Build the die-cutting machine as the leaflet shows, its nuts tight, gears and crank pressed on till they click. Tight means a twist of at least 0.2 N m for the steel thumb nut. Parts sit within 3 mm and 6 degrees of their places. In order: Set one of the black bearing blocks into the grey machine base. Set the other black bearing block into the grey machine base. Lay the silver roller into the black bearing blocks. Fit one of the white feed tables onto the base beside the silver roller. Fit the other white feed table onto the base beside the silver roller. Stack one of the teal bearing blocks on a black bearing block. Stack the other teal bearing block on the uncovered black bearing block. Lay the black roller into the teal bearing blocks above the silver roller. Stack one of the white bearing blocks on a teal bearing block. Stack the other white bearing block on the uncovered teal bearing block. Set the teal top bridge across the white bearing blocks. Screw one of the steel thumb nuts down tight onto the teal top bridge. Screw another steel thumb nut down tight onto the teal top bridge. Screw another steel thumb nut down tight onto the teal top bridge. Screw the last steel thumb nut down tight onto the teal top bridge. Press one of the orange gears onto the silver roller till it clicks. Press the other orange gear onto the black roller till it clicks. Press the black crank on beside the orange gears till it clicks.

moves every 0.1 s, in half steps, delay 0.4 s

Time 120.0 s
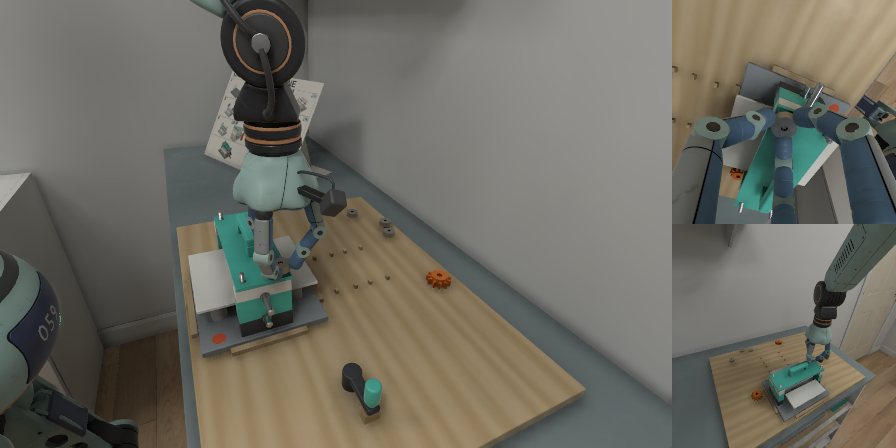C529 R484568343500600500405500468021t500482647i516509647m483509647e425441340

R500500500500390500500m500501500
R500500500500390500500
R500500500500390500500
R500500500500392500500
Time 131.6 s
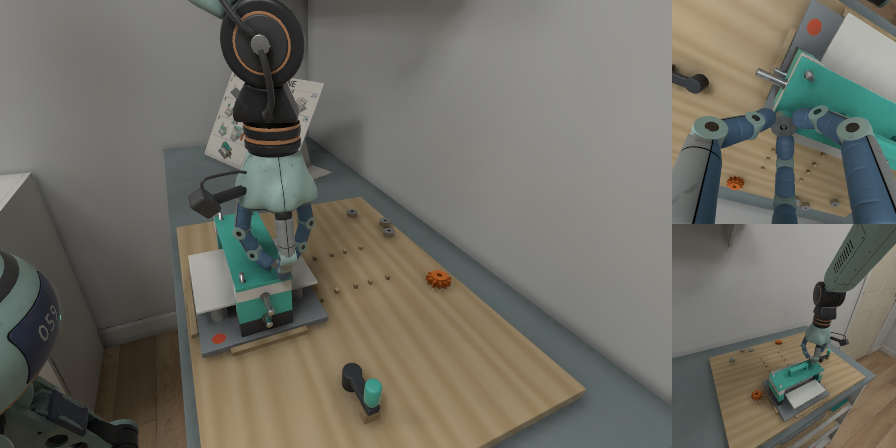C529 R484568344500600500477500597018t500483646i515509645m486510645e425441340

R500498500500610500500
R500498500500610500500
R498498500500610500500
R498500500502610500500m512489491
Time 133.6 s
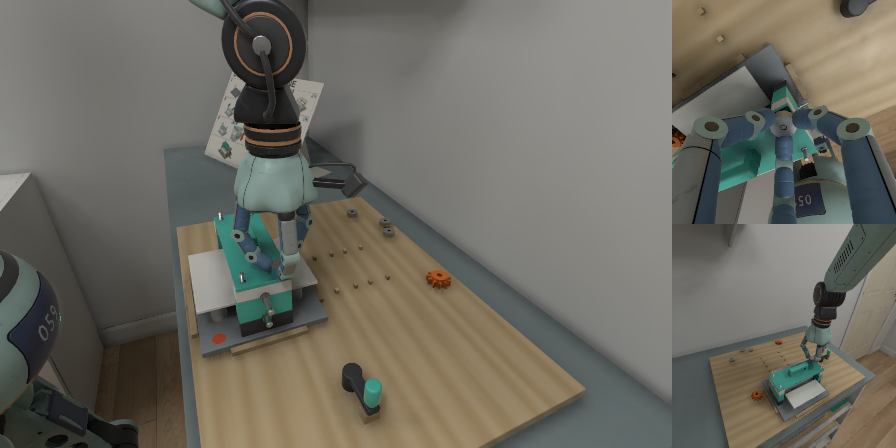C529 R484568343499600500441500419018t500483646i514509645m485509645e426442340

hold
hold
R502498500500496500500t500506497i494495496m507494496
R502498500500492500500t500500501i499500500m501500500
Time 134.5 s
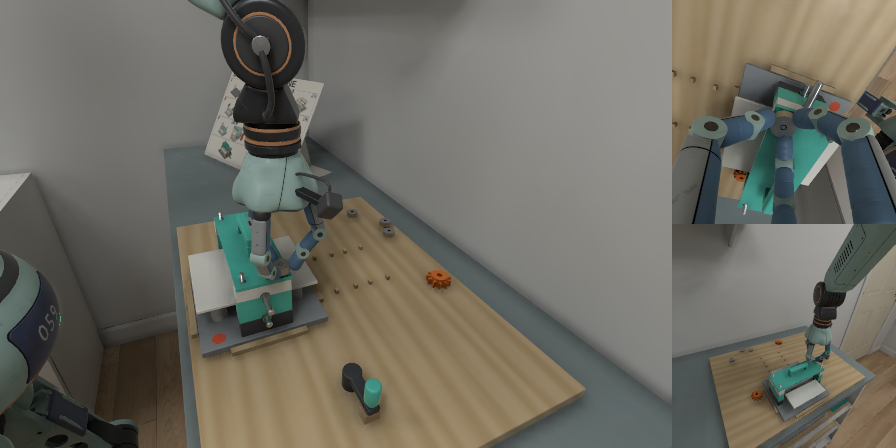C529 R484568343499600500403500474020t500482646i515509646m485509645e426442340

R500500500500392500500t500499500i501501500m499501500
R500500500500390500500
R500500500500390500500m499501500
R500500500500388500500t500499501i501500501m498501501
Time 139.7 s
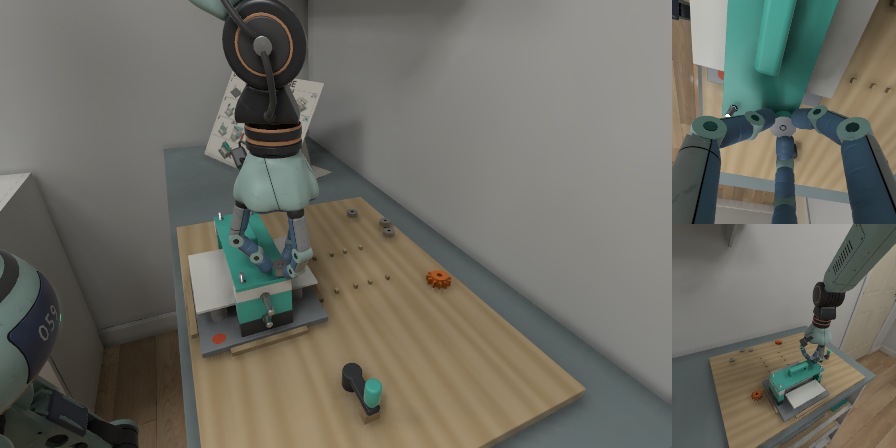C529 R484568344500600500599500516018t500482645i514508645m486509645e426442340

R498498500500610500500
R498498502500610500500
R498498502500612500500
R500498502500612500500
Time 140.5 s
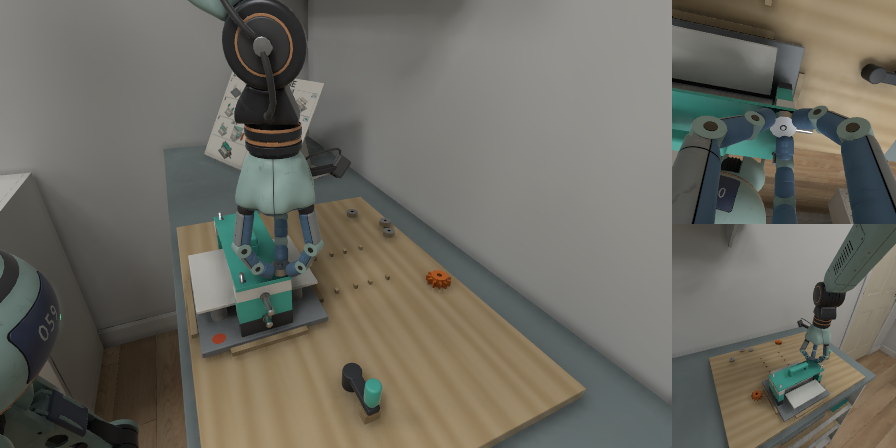C529 R484568343499600500499500400018t500482645i514509645m486509645e426442340

R500498502500604500500
R502498502500566500500
hold
hold
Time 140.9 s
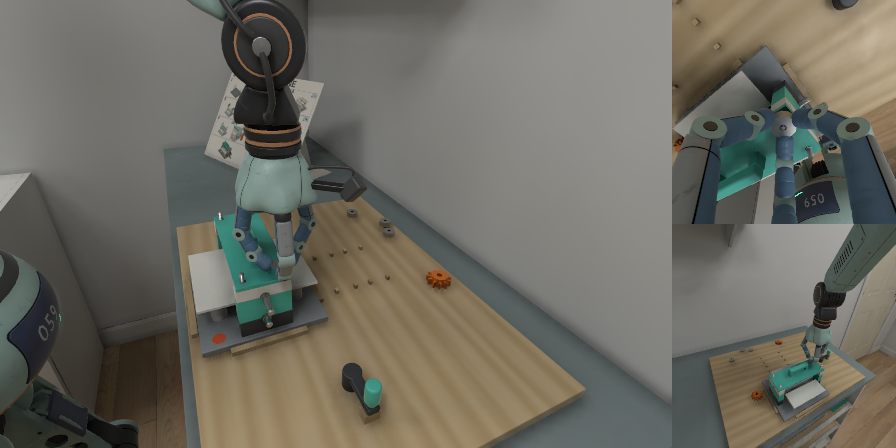C529 R484568343499600500426500433018t500482645i514508645m486509645e426442340

hold
R502498500500496500500t500505498i493496497m506494496
R502498500500492500500t500499500i499500500m501500500
R502498502500482498500t500498500i502501500m498501500
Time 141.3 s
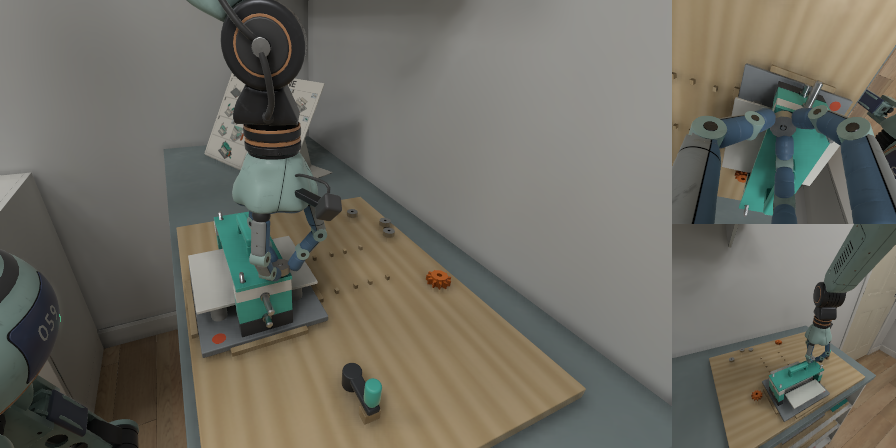C529 R484568343499600500403500477018t500482645i515508645m486509645e426442340

R500498502500466498500t500498500i502501500
R500500500500436500500
R500500500500406500500t500499500
R500500500500394500500i500499499
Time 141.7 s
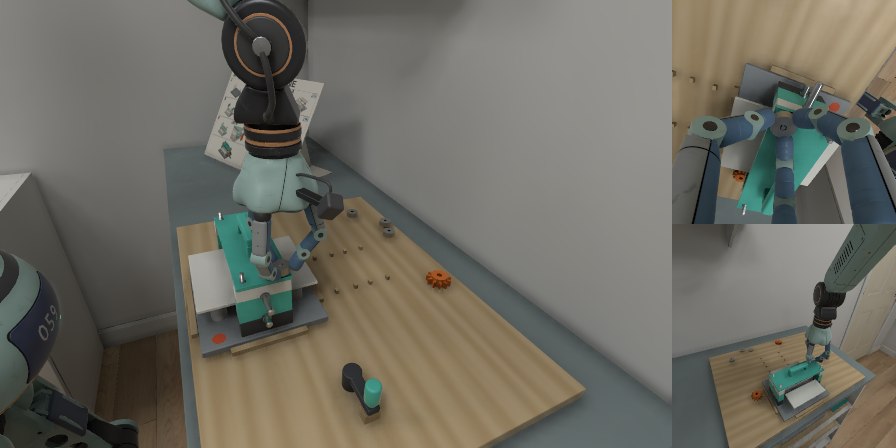C529 R484568343499600500403499474020t500482645i515509646m485509645e426442340

R500500500500392500500
R500500500500390500500
R500500500500388500500
R500500500500390500500
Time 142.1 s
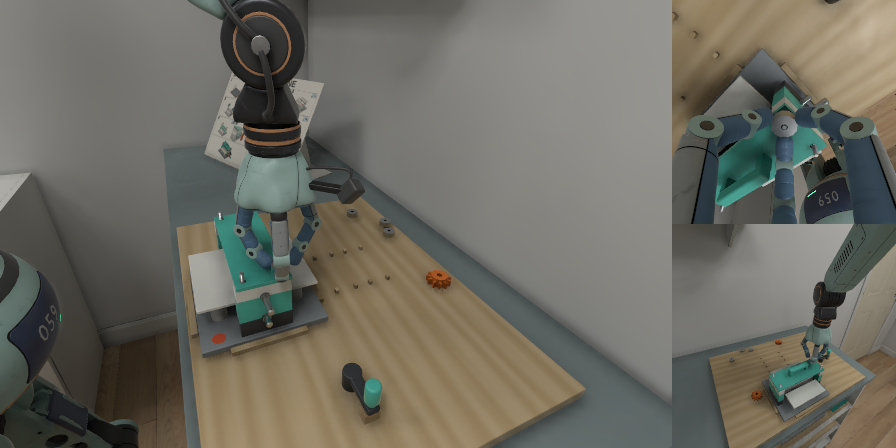C529 R484568344500600500432500427024t500480645i517510646m483510645e426442340

R500500500500390500500i501500500m500501500
R500500500500390500500m500501500
R500500500500390500500
R500500500500390500500t500499500m499500500
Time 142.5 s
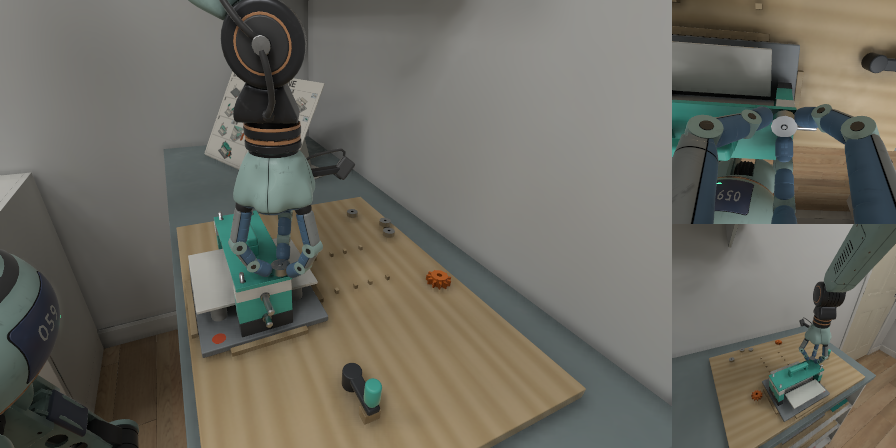C529 R484568344500600500507500400024t500479645i517510645m483510645e426442340

R500500500500390500500i501501501m498500501
R500500500500392500500
R500500500500388500500t500499501i502501501m498501501
R500500500500390500500t500498501
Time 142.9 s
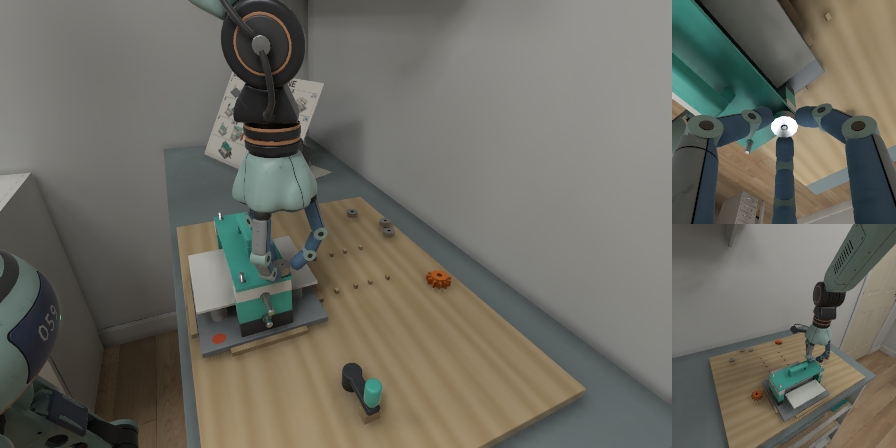C529 R484568344500600500578500437025t500479645i518510645m483511645e426442340

R500500500500390500500
R500500500500388500500
R500500500500390500500m499500500
R500500500500390500500
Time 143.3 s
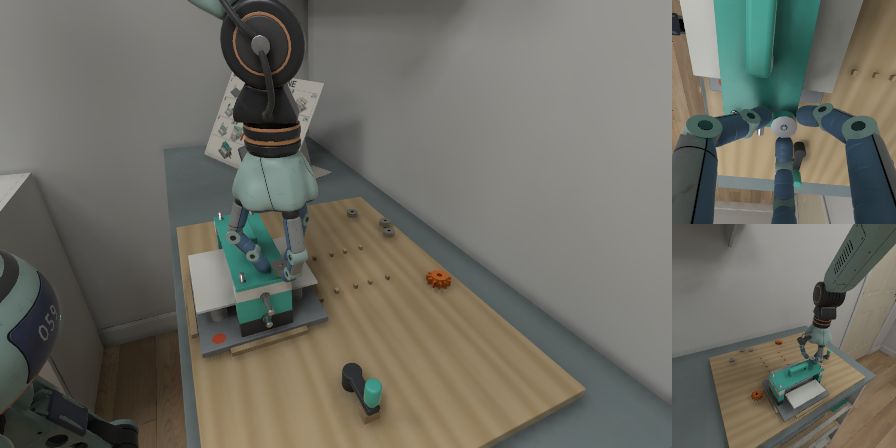C529 R484568344500600500599500514028t500478646i519511646m481511646e426442340

R500500500500390500500
R500500500500390500500
R500500500500390500500
R500500500500390500500
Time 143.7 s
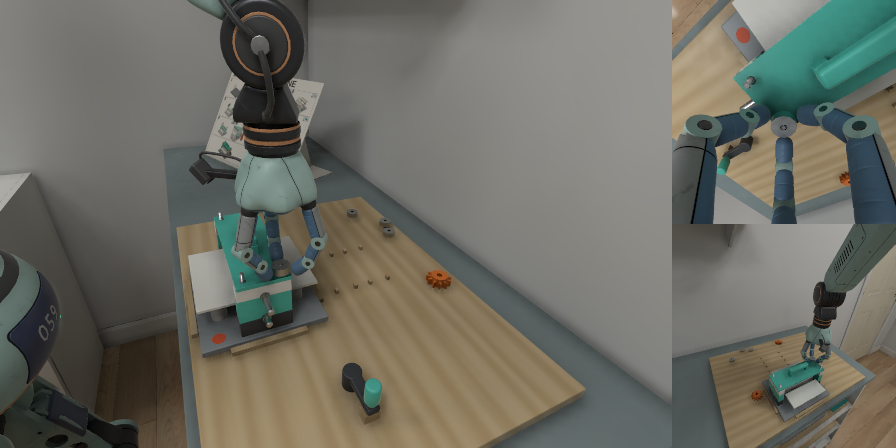C529 R484568344500600500557500582030t500477646i520511646m480511646e426442340

R500500500500390500500
R500500500500390500500
R500500500500390498500
R500500500500390498500
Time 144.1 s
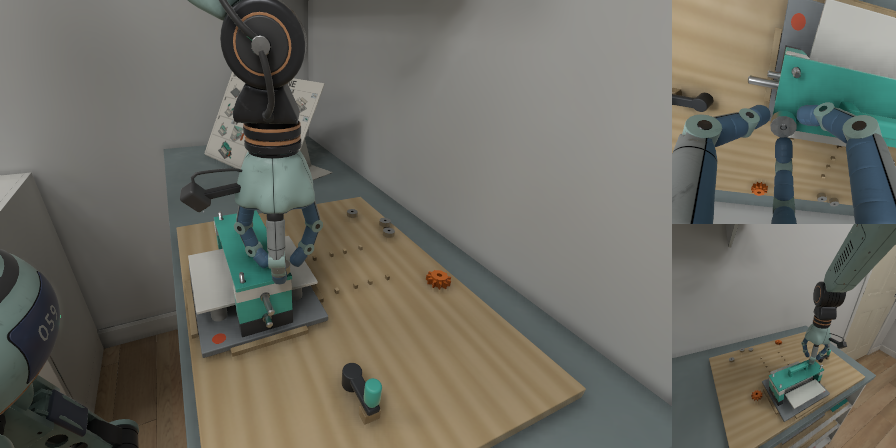C529 R484568344500600500479499598030t500477646i520511646m480511646e426442340

R500500500500398500500
R500500500500434500500
R500500500500478500500
hold
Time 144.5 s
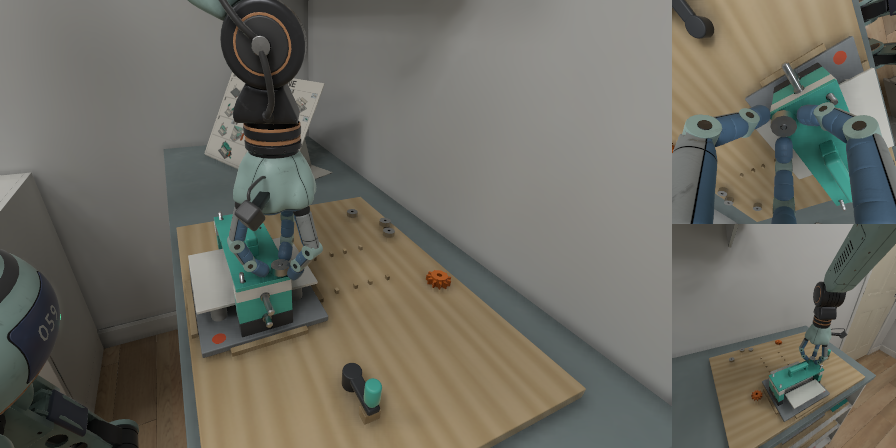C529 R484568344500600500414500551030t500477646i520511646m480511646e426442340

hold
R500500500500504500500t500505500i496498500m505497500
R500500500500508500500t500502499i498499499m502499499
R500500500500518500500t500508497i490494496m510494496
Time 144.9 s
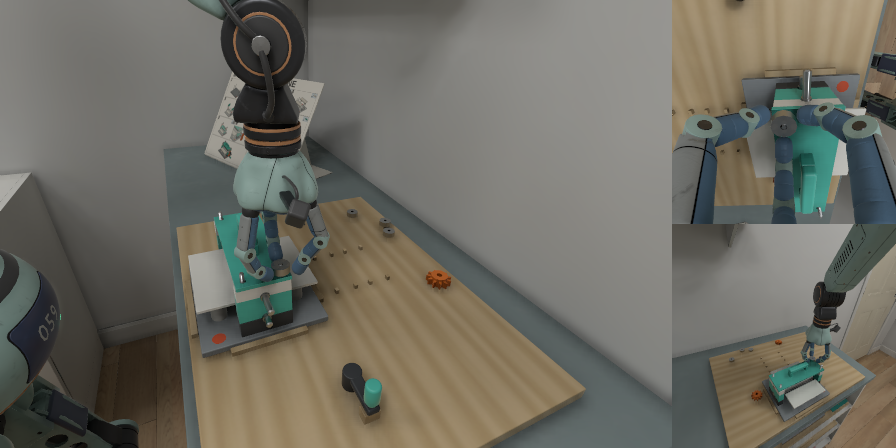C529 R484568344500600500401500514030t500477646i520511646m480511646e426442340

R500500500500532500500t500504500i497498500m504498500
R500500500500560500500t500498501i502502501m502499501
R500500500500588500500t500504498i494498497m505497497
R500500500500600500500t500512494i483492491m515490491
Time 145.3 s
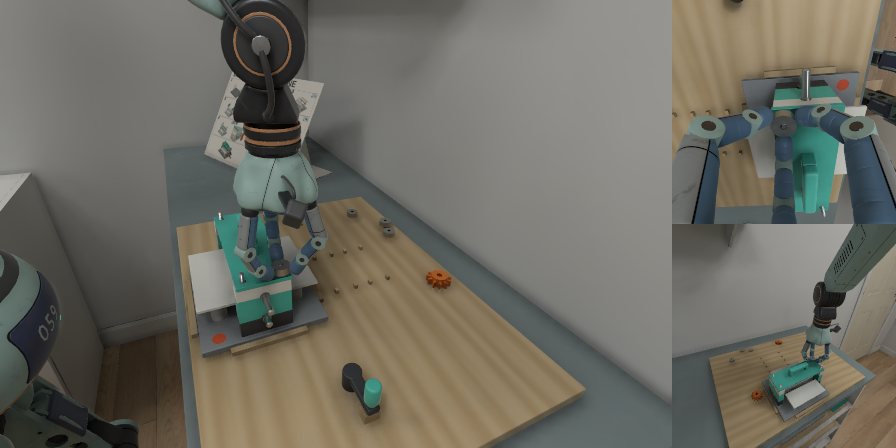C529 R484568344500600500402500519024t500480646i517510646m483510646e426442340

R500500500500604500500t500518490i477487485m522486484
R500500498500602500500t500517491i480488487m520486486
R500498498500602500500
R500498498500602500500
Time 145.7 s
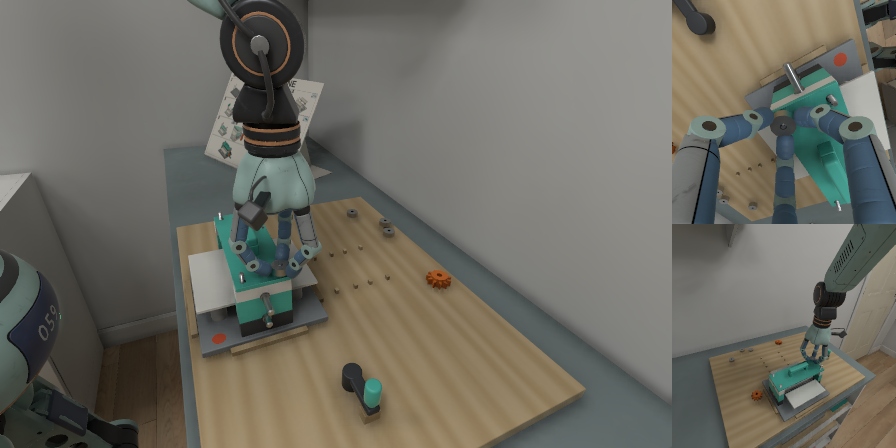C529 R484568344500600500424500564020t500481646i516509645m486510646e426442340

R500498498500602502500
R500498498500602502500
R500498498500602500500
R498498498500604500500
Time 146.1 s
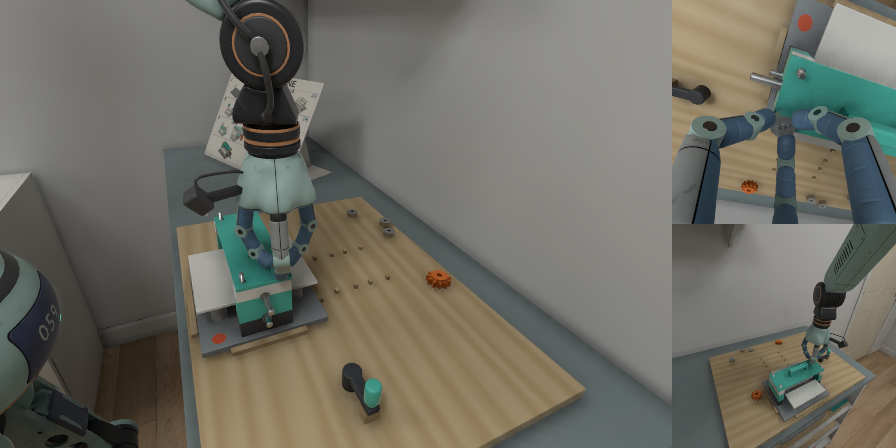C529 R484568344500600500490500599017t500482645i514509644m487510645e426442340

R498498498500602500500m518485487
R498498498500602500500
R498498500500602500500
R498498500500604500500
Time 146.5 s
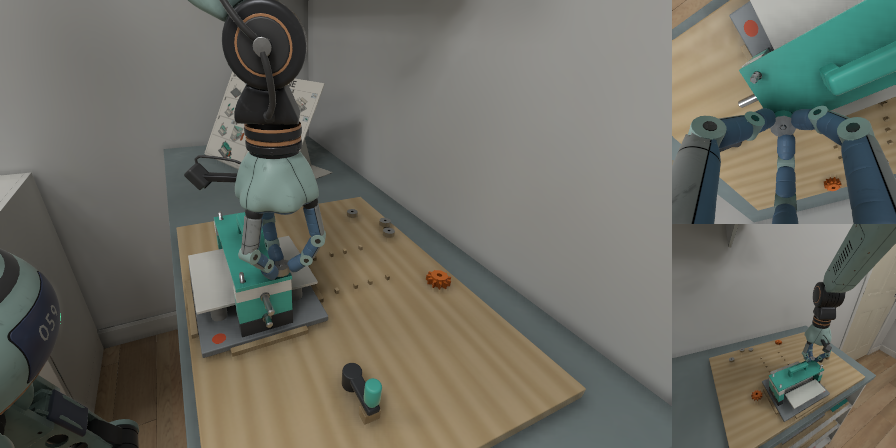C529 R484568344500600500561500579017t500482645i514508644m487510645e426442340

R498498500500602500500
R498498500500604500500
R498498500500604500500
R498498500500602500500m518484487
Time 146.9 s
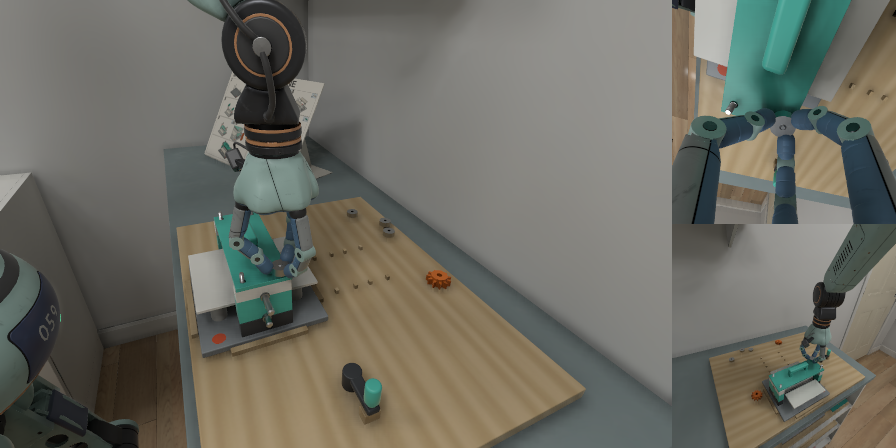C529 R484568344500600500599500515017t500482645i514508644m487510645e426442340

R498498500502602500500
R498498502502602500500
R498498502500600500500
R498498502500590500500
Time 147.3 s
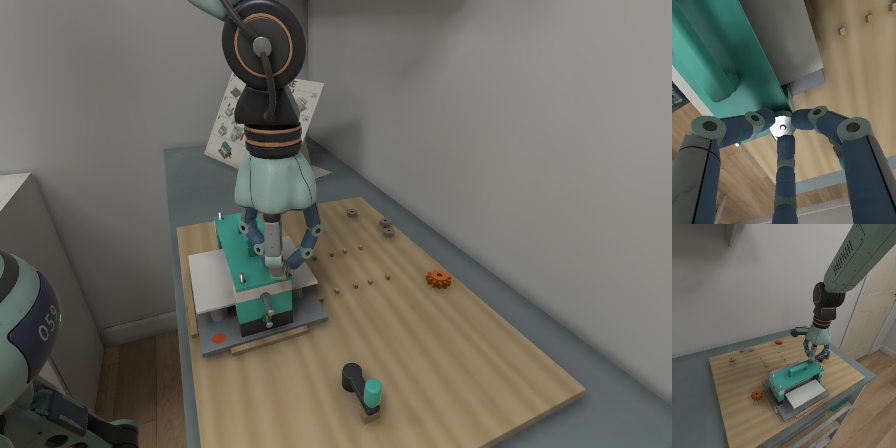C529 R484568343500600500581500441017t500482645i514508644m487510645e426442340

R500498502500576500500m516483487
R500498502500570500500
R500498502500570500500i479491487m515481487
R502498502500570500500
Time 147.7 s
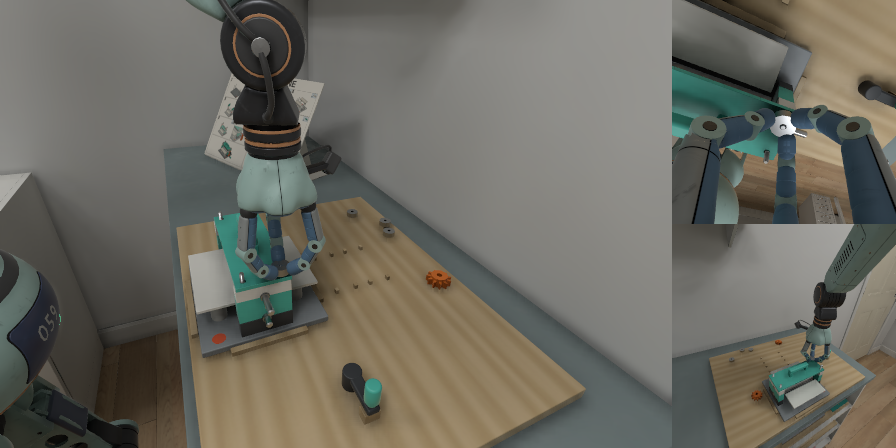C529 R484568343500600500520500402017t500482645i515507644m488510645e426442340

R502498502500566500500
R502498502500548500500
R502498502500534500500i478492487m513479487
R502498500500526500500
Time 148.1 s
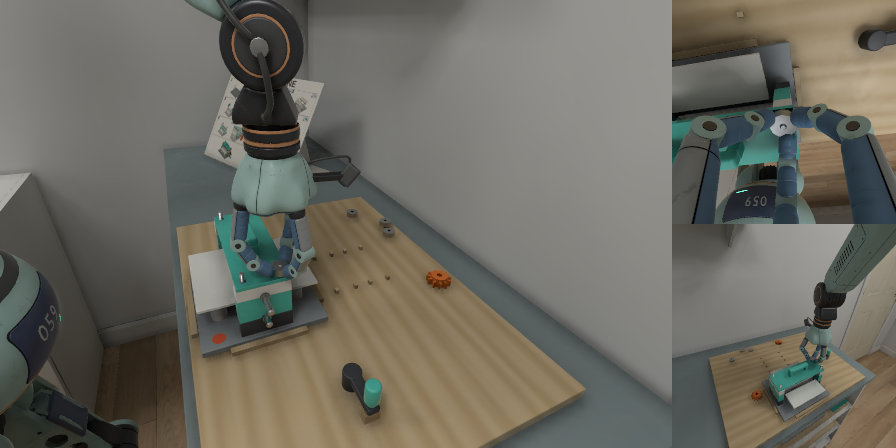C529 R484568343500600500468500405017t500482645i515506644m489511645e426442340

R502498500500524500500i477493487
R500500500500498500500
Ri477494487m512478487
hold
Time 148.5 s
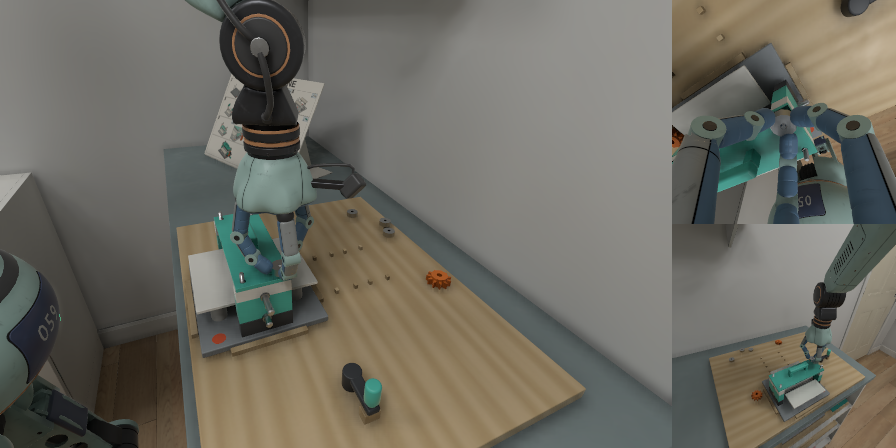C529 R484568343500600500439500421018t500482645i516506644m489511644e426442340

hold
Ri477494487m512478487
Rt500514494i482493491m511483490
Rt500505498i492498497m504494497
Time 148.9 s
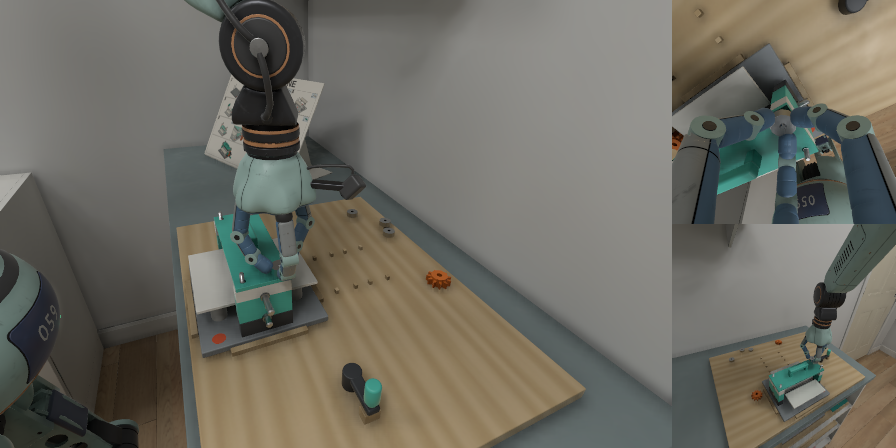C529 R483568343500600500439500421017t500482645i515507644m489510644e426442340

R500498500t500499500i501500500m499500500
Rt500497500i502502500m497501500
R502494502500500500500
R505476509500492500500
R513460517500482500500t500501500
R530476541500460500500t500501500i501501500m497501500
R548508567500436500500t500499500i502502501m495501501
R559528580500424500500t500497501i502503502m495500502
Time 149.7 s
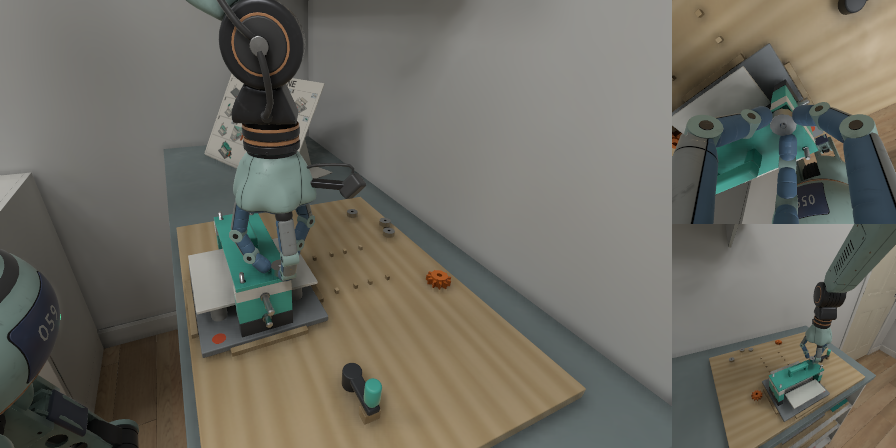C529 R484568343500600500439500421023t500479646i518508645m486512645e425441340

R559530582500422500500i502503502m496500502
R557530579500422500500m497500501
R555532577502420500500i501501500
R557532579502420498500t500499500
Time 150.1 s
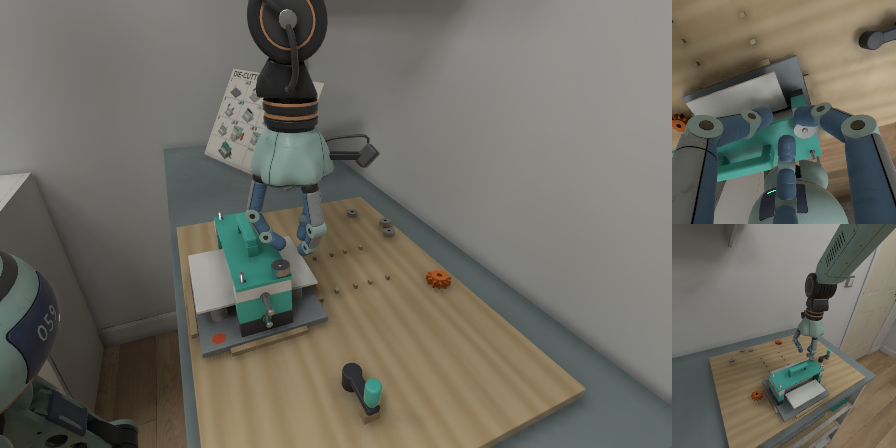C529 R490564352500600500465500406025t500479645i519509645m484512645e427443343

R559532582502420498500
R557530579502422500500
R557532581502420500500
R557530579502422498500
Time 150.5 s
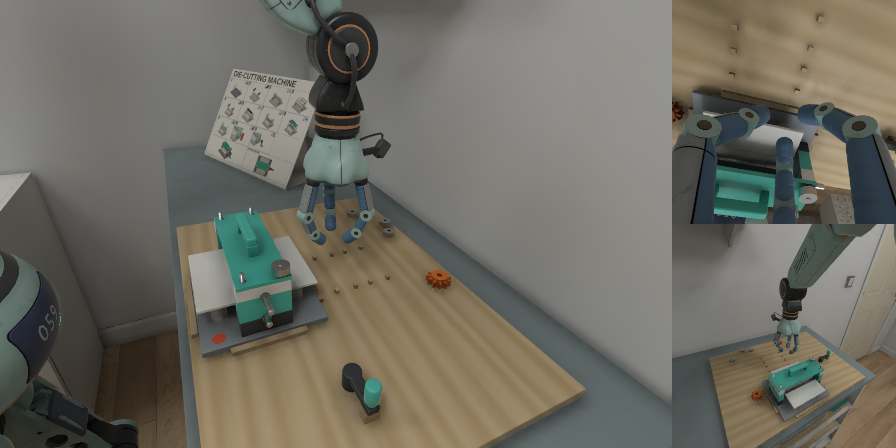C529 R502570369499600499523500403031t500477646i520512647m480512646e438453352

R557530579500422498500
R555530575500424498500
R550528569502430498500
R541522556502444498500
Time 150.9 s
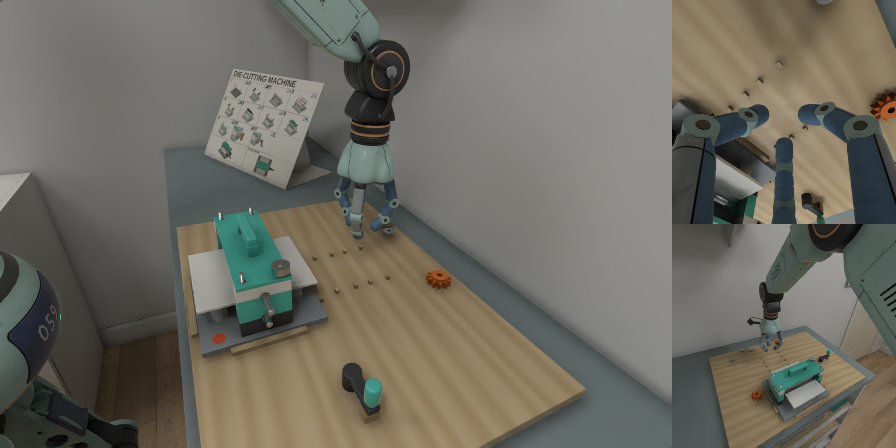C529 R515577387498600500574501433032t500476646i521512646m479512646e448468361

R528516541502460498500
R514508521502478498500
R505502507
R502498500500500500500
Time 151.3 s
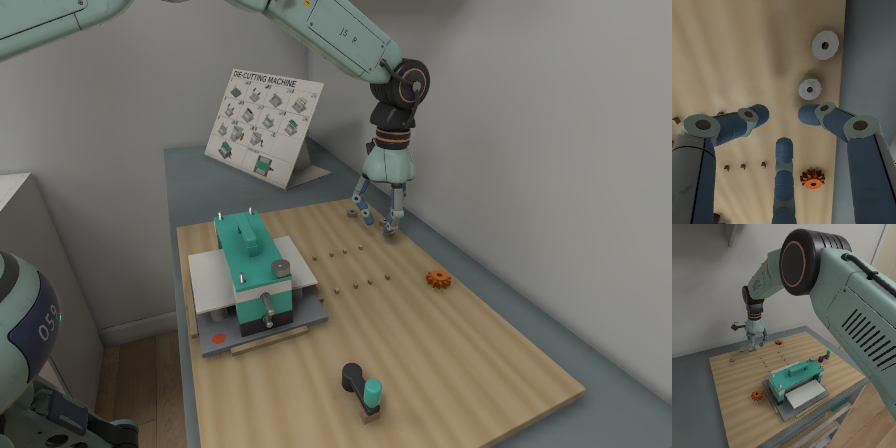C529 R527583403499600499598501482032t500476646i521512646m479512646e455487370

hold
hold
hold
hold
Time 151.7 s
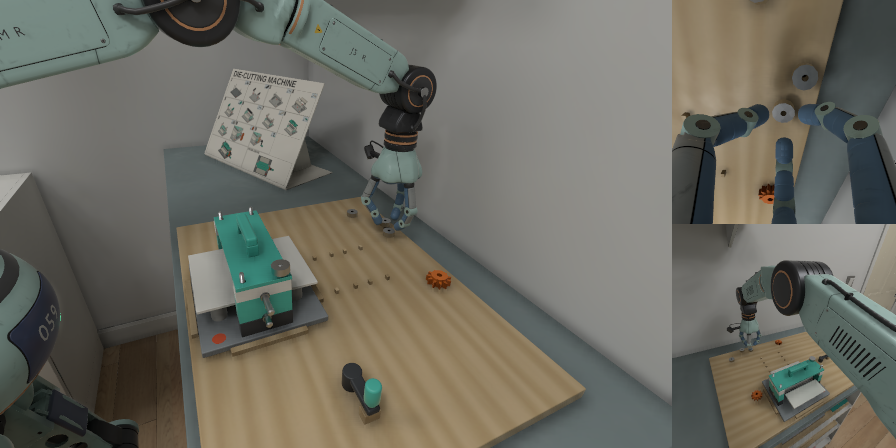C529 R531586408500600500600500502032t500476646i521512646m479512646e457495373

hold
R502500502
hold
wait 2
R496516500
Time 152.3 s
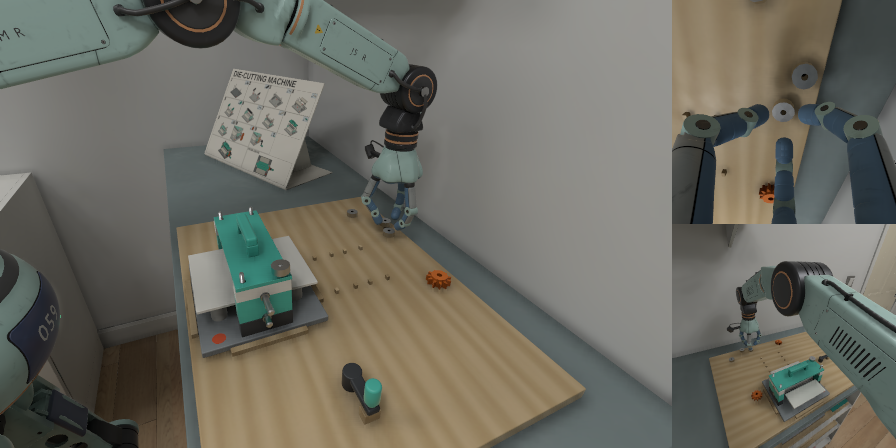C529 R531585408499600500600501501032t500476646i521512646m479512646e457496373

R496532498500498500500
R498534498
R500524500
hold
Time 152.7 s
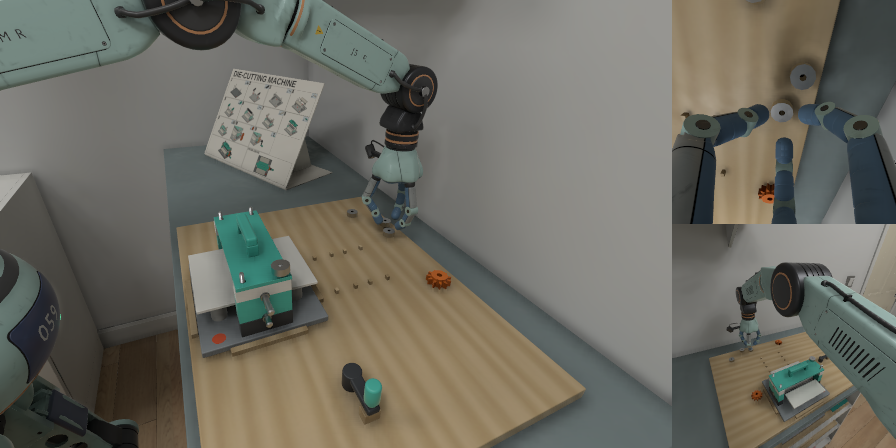C529 R531585409499600500600501501032t500476646i521512646m479512646e457496373

R500504500
R500500500
hold
Rt500504500i496498500m504497500
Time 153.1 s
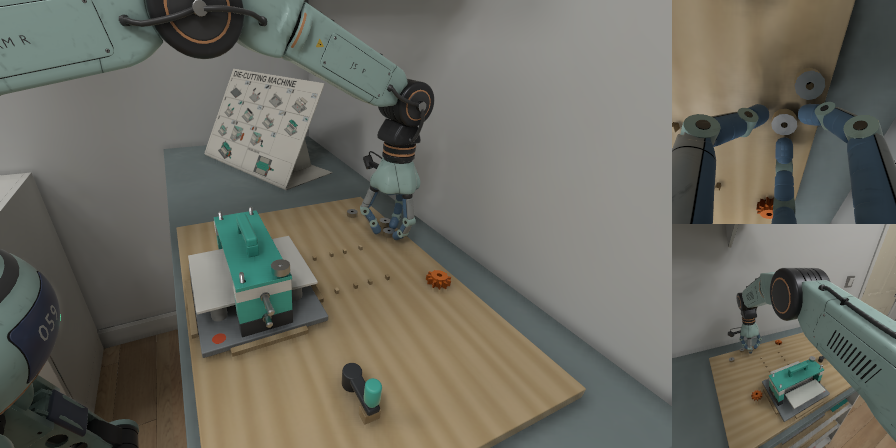C529 R531592408499600500600501502032t500476646i521512646m479512646e458499373

hold
Rt500504500i496498500
Rt500504500i496498500m504498500
Rt500504500i496498500m504498500
Rt500504500i496498500m504498500
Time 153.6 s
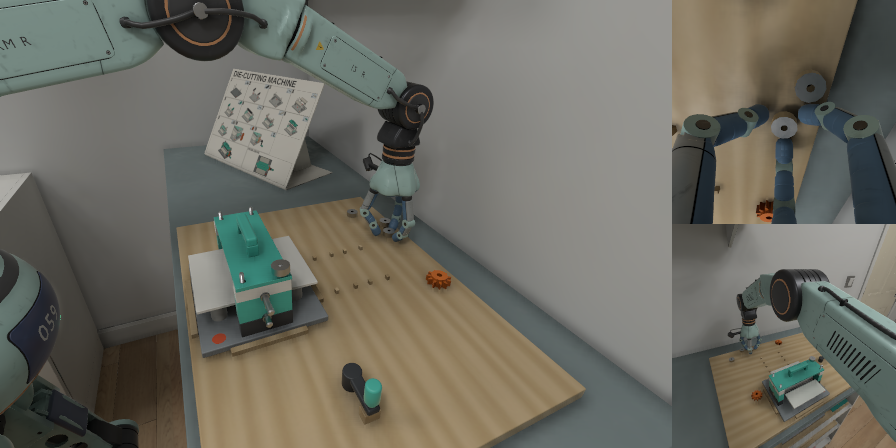C529 R531592408499600500600501502031t500476646i520512646m480512646e458499373

Rt500501499i497498498m503498498
Rt500504498i493496496m507496496
Rt500508496i489494494m511494494
hold
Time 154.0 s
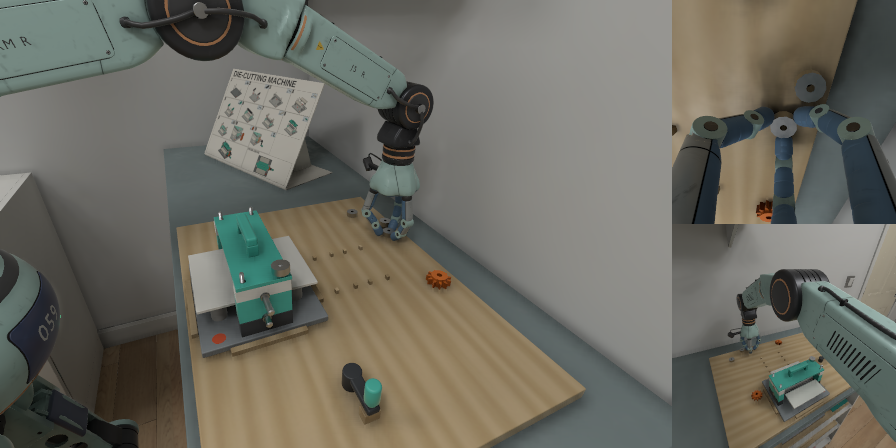C529 R531592408499600500600501502021t500481647i516509647m484509647e458499373

R498496500
R496478496500494500500
R491458487500486500500i490494495
R475454468500464500500
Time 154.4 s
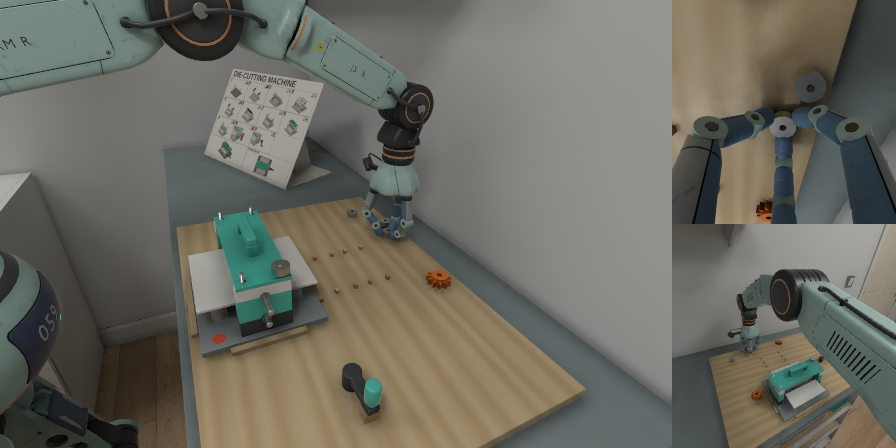C529 R531592408499600500600501502019t500482646i515509646m485509646e458499373

R456460450500440500500
R449464439500428500500
R449468437500426500500
R449470437500426502500
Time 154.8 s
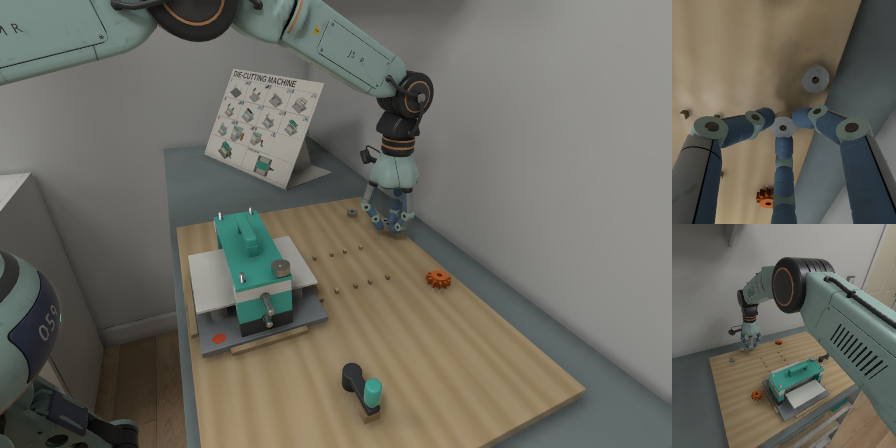C529 R530588407500600500600500507019t500482646i515509646m485509646e457494372

R449470439498426502500
R449472439498426502500
R449470437500426502500
R449470437500426502500m509493495
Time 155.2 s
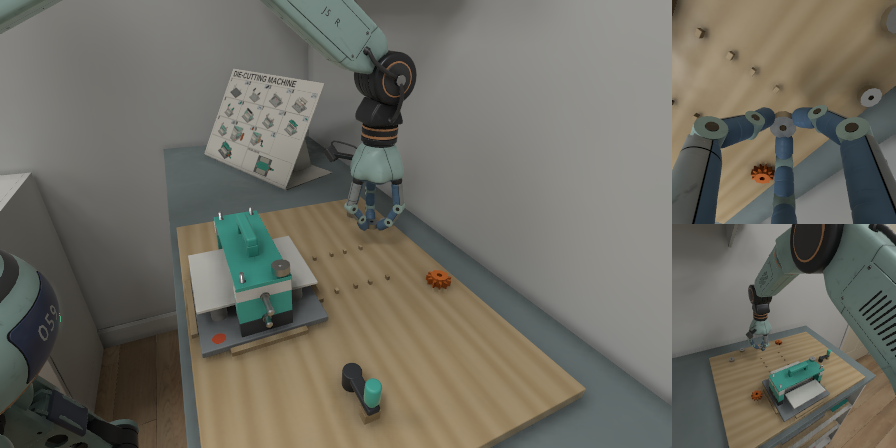C529 R518579394500600500580499560019t500482646i515509646m485509646e450474366

R449470437498424500500
R449472437498424500500
R449472437498424502500
R449470437500426502500
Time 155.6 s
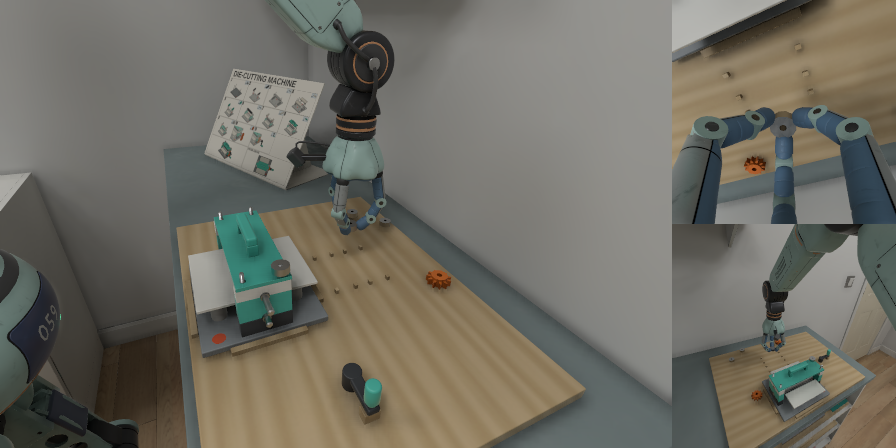C529 R507573380500600501537500593019t500482646i515509646m485509646e443460358

R449470439500426502500
R449472437498426502500
R449474437498426500500
R449480437500424500500
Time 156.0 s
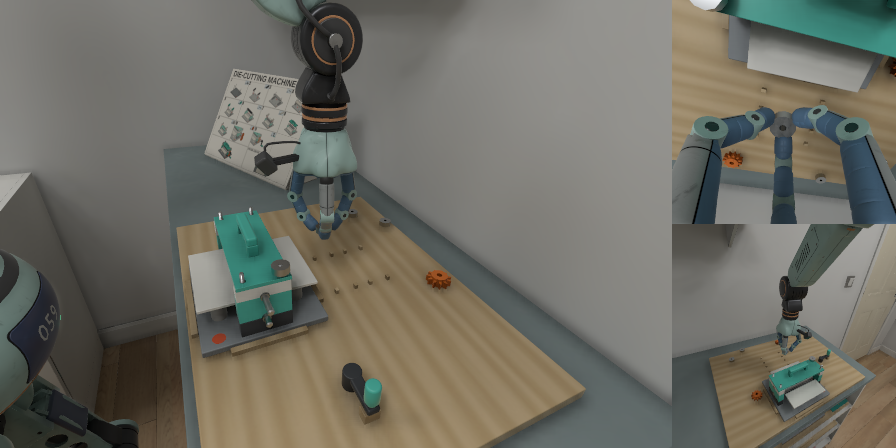C529 R497567368500600500488500599019t500482646i515509646m485508646e433449351

R449490439500424502500
R453502442498430502500
R457510448498436500500
R466514459500450500500
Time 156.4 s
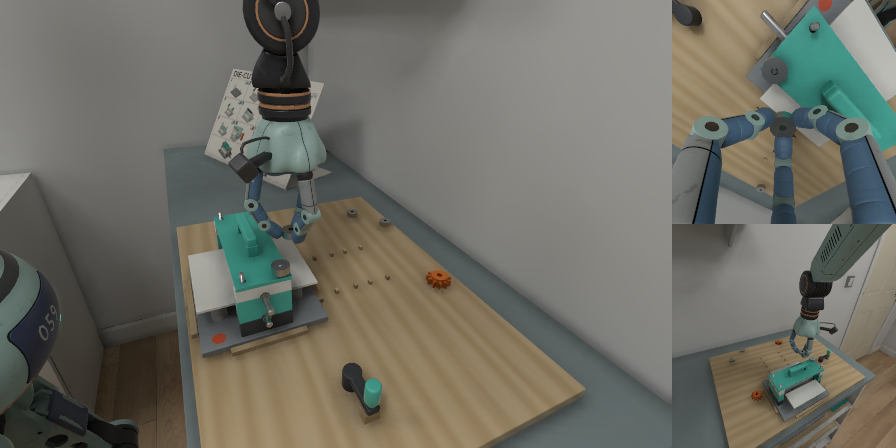C529 R485561353500600500433500574019t500482646i515509646m485508646e423440344

R476514472500466502500
R489508485498482502500t500508496i491494495
hold
hold
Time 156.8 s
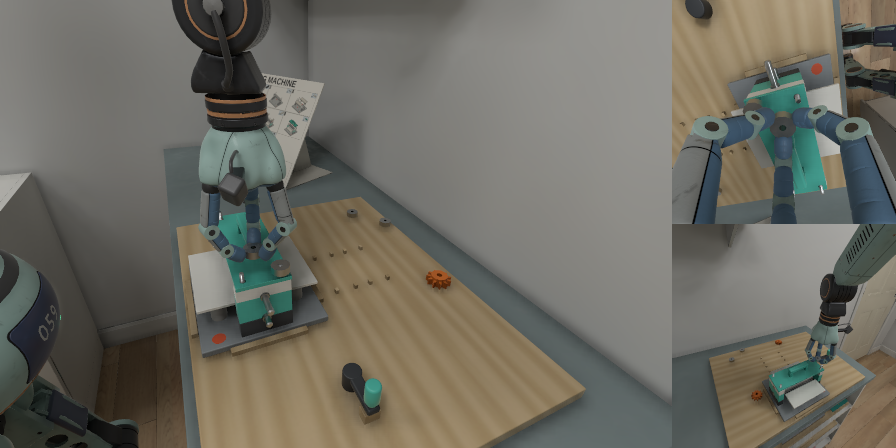C529 R475562341500600500406500533019t500482646i515509646m485508646e416436339

hold
R500502500
R500506500
R500508500500502500500
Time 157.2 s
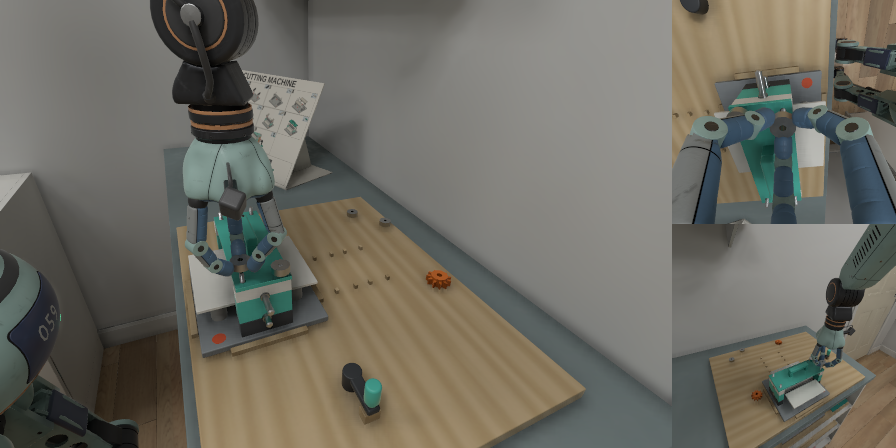C529 R472563338499600500402500522019t500482646i515508646m485508646e415436338

R500506500
R500506500
R500508500
R500508500
R500508500
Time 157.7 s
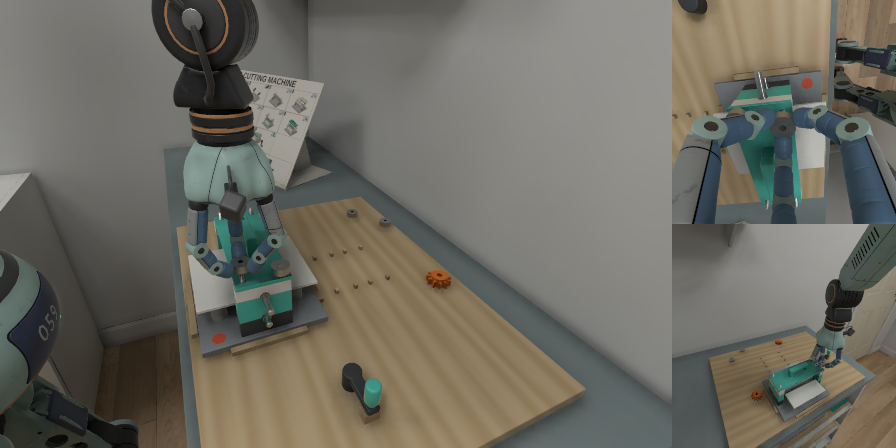C529 R472564338499600499403499522019t500482646i515508646m485508646e416436338

R500510500
R500510500i492493495
R500506500
hold
